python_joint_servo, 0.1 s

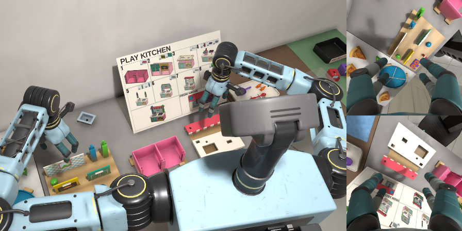R joints 79 28 -78 92 -100 97 106, 492 -87 182, 1 0 -100, -72 70 0, 86, tips 19 -52 133, 19 50 134, -19 50 134, -19 -50 134. L joints 74 99 -70 120 94 -92 72, 353 428 215, 0 0 -100, -64 -77 0, 65, tips 19 39 131, 19 -42 131, -19 -42 131, -19 42 131. Torso joints 702. Base. Camera -221 255 1109, 58 -16 -80, -18 -98 7
right.servo_j([1.386, 0.495, -1.360, 1.604, -1.738, 1.691, 1.855])
right.gripper.move(0.086)
right.move_thumb(0.019, -0.052, 0.133)
right.move_index(0.019, 0.050, 0.134)
right.move_middle(-0.019, 0.050, 0.134)
right.move_ring(-0.019, -0.050, 0.134)
left.servo_j([1.294, 1.728, -1.230, 2.094, 1.635, -1.606, 1.253])
left.gripper.move(0.065)
left.move_thumb(0.019, 0.039, 0.131)
left.move_index(0.019, -0.042, 0.131)
left.move_middle(-0.019, -0.042, 0.131)
left.move_ring(-0.019, 0.042, 0.131)
torso.move(0.702)
base.move(0.000, 0.000, 0.000)

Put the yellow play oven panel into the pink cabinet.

right.servo_j([1.300, 0.618, -1.427, 1.769, -1.786, 1.594, 1.453])
right.gripper.move(0.098)
right.move_thumb(0.019, -0.059, 0.131)
right.move_index(0.019, 0.060, 0.131)
right.move_middle(-0.019, 0.060, 0.131)
right.move_ring(-0.019, -0.060, 0.131)
left.servo_j([1.183, 1.827, -1.367, 2.178, 1.547, -1.373, 0.850])
left.gripper.move(0.045)
left.move_thumb(0.019, 0.027, 0.131)
left.move_index(0.019, -0.031, 0.131)
left.move_middle(-0.019, -0.031, 0.131)
left.move_ring(-0.019, 0.031, 0.131)
